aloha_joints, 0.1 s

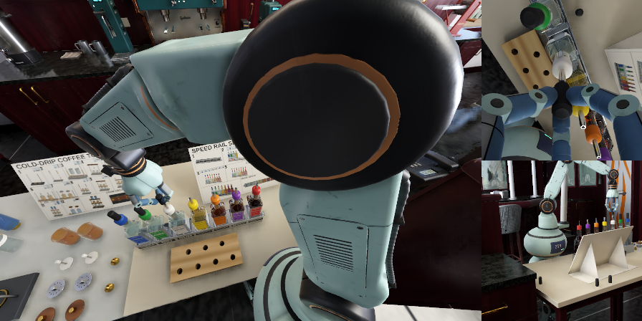R joints -43 15 101 -4 60 108, 343 311 1104, -1 0 -100, 44 -90 0, 12, tips 0 -13 145, 12 7 145, -13 7 146. Torso joints 305. Base. Camera 40 179 1552, 58 -26 -77, -41 -91 0
[-0.745, 0.254, 1.765, -0.073, 1.053, 1.893, 0.09, 0.000, -0.013, 0.145, 0.012, 0.007, 0.145, -0.013, 0.007, 0.146, 0.305, 0.000, 0.000, 0.000]

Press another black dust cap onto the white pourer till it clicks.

[-0.744, 0.261, 1.762, -0.073, 1.049, 1.893, 0.11, 0.000, 0.009, 0.131, -0.017, -0.008, 0.123, 0.017, -0.010, 0.121, 0.305, 0.000, 0.000, 0.000]
